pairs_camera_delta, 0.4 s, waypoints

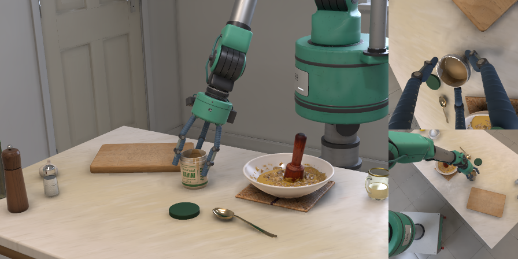R -8 98 1789, -33 93 16, 12 -13 99, 81. Camera 726, -4 -95 -32

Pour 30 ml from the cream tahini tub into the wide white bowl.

position x=+9 y=-54 z=-23 rotation rx=-0.5 ry=-6.6 rz=-2.1 grip=-9
